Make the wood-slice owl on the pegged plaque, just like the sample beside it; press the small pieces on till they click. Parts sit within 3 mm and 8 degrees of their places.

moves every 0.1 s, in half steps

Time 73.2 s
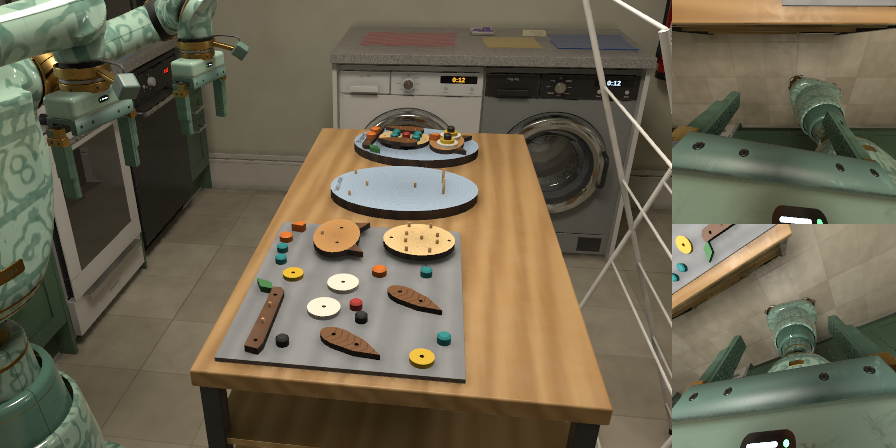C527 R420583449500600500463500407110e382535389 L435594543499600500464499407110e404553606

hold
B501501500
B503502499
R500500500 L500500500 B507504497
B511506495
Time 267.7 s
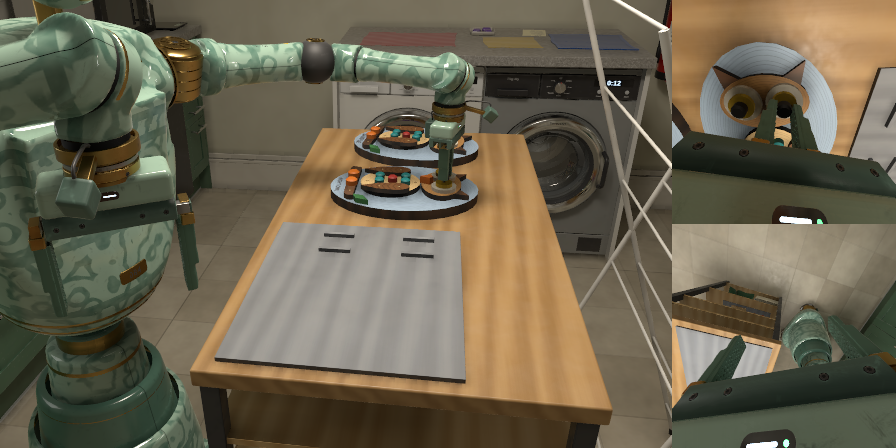C527 R451583375500600500406501465110e382540361 L557631565500600500460501409019e488572585

L500512500
L500508500
hold
hold
L500504500500500500510
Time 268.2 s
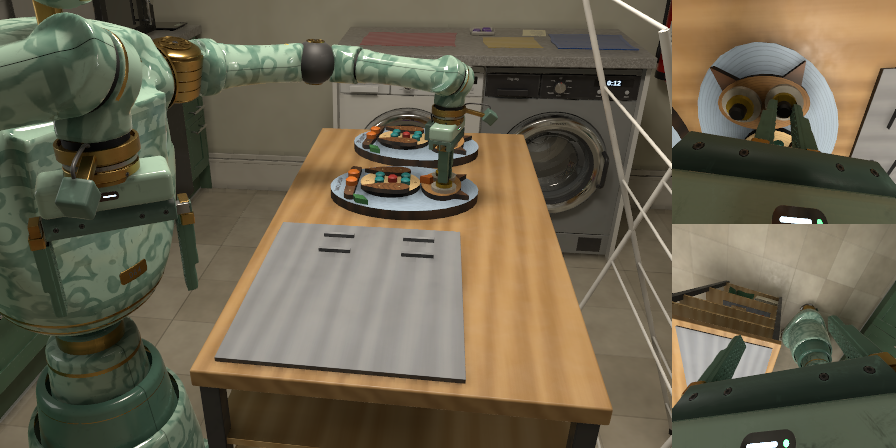C527 R451583375500600500406500465110e382540361 L557632565500600500460501409019e488573585

L500504500500500500509
hold
hold
L498492500
L498482500
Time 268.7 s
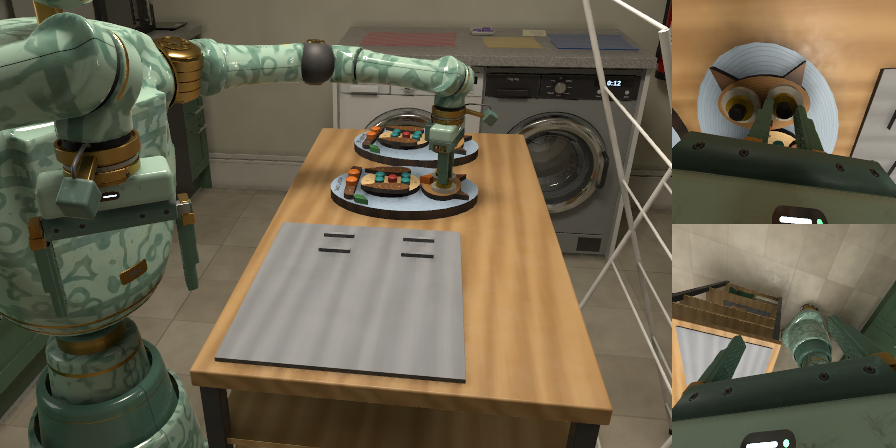C527 R451583375500600500406500465110e382540361 L557632565500600500460501409028e488573585

L500476502
L500476502
L500480500
L498488500
hold
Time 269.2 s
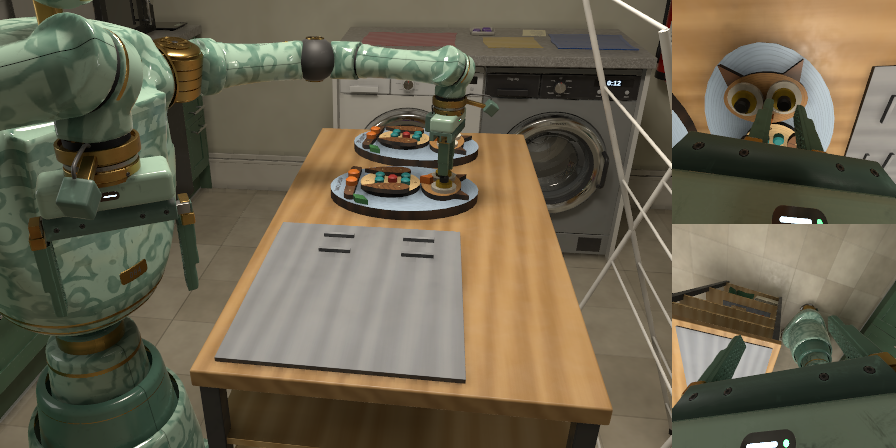C527 R451583375500600500406500465110e382540361 L557628565500600500460501409028e488571585

hold
L500500500498500500472
hold
hold
L498498500
L498500500
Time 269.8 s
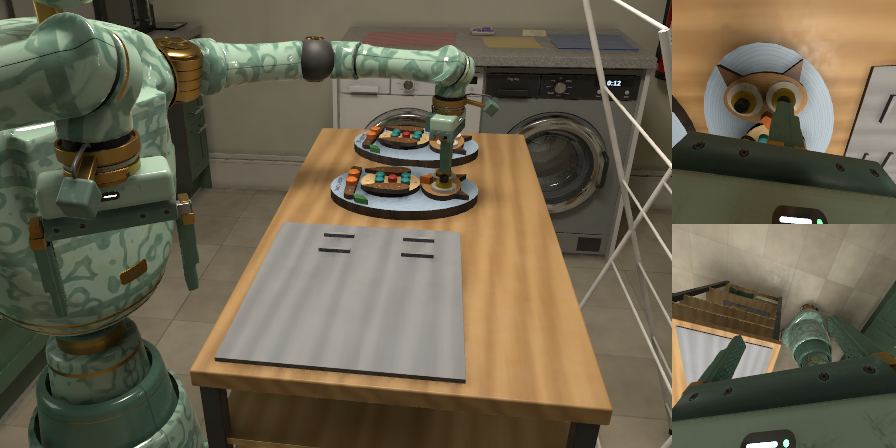C527 R451583375500600500406500465110e382540361 L557628565500600499460500409000e488572585

L498506500
L500512502
L500514502
L500512500
L498510498
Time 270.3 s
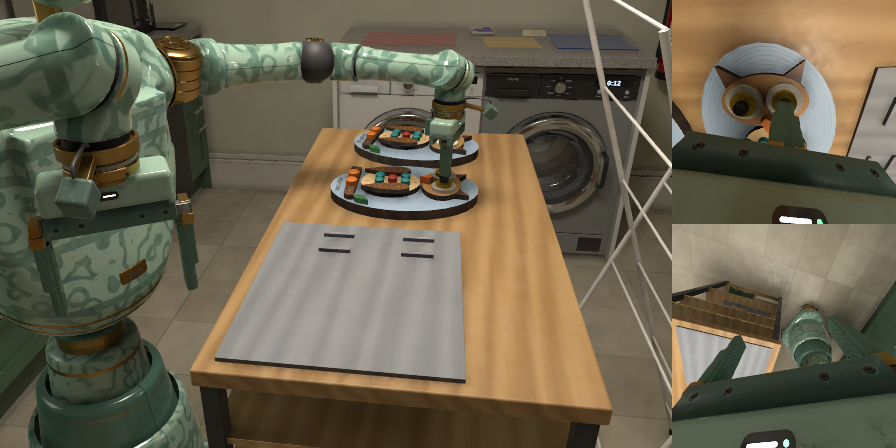C527 R451583375501600500406501465110e382540361 L557630565501600500460500408000e488572585

L498514500
L498520500
L498522500
hold
hold
L498510498
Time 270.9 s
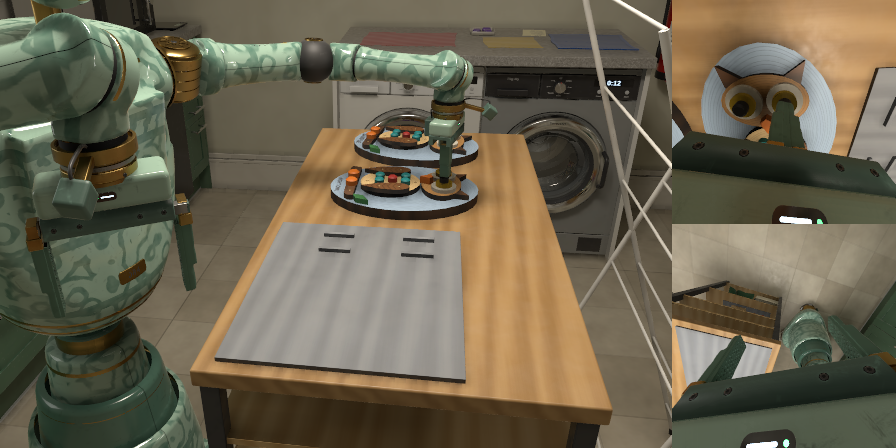C527 R450583374501600500406501465110e382540361 L557630565501600500460500408000e488572585

L498494500
L498466500500500502500
L496432500500500500519
L480414506
L462414515500500500540
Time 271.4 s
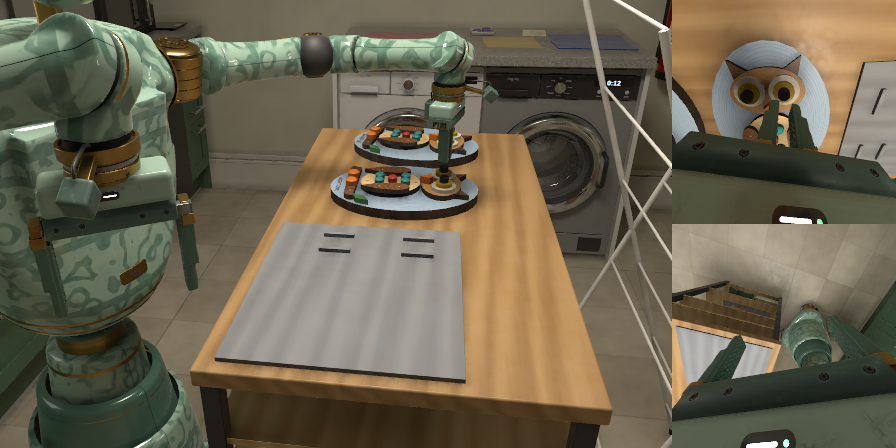C527 R451583374500600500406500465110e382540361 L555619565501600500460500409019e487569587

L445428525500500500535
L431440532500500502540
L423446536500500502536
L423450534500500502530
L435458528
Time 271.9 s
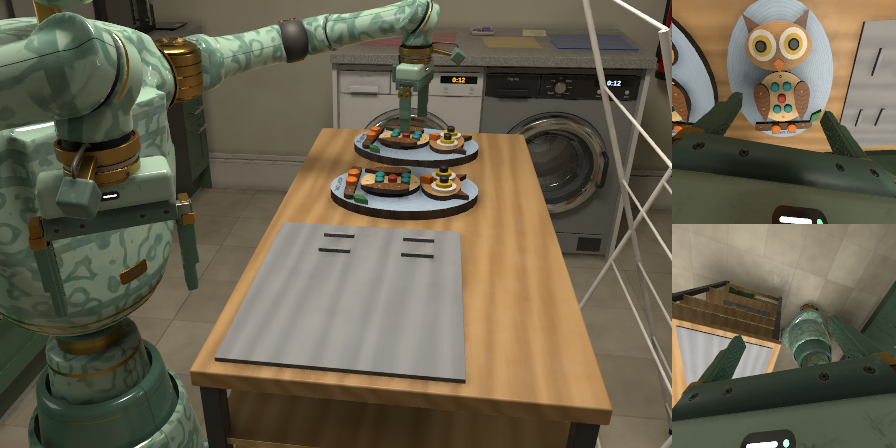C527 R451583375500600500406500465110e382540361 L538603573501600500460500408110e473564601

L451468521
L472484511
L490494504
L498500500
L498500500500500500500
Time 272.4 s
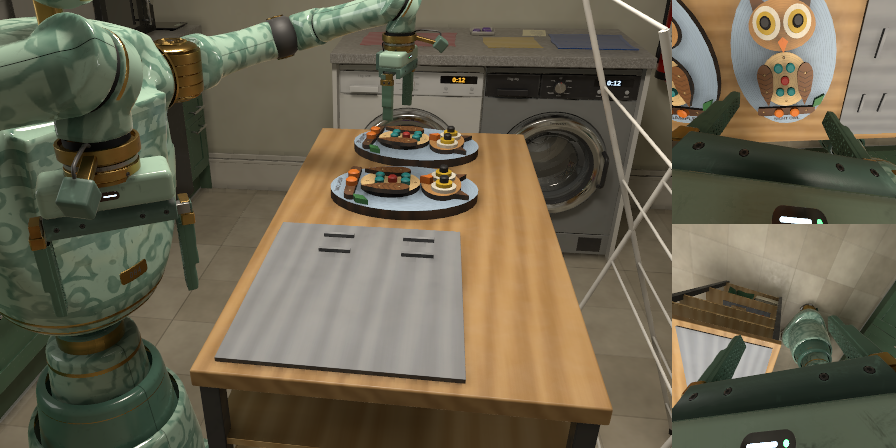C527 R451583375500600500406500465110e382540361 L531598576500600500460500408110e468563604

L498500500
hold
hold
hold
hold
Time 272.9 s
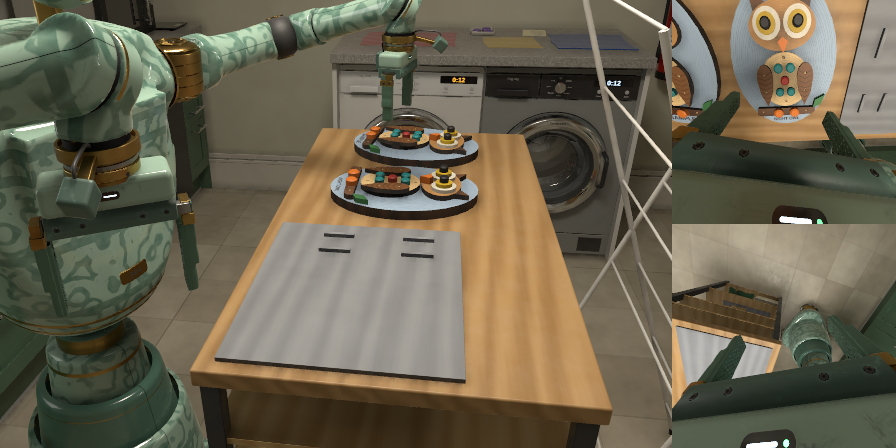C527 R451583375500600500406500465110e382540361 L531599576500600500460500408110e468563604

hold
hold
hold
hold
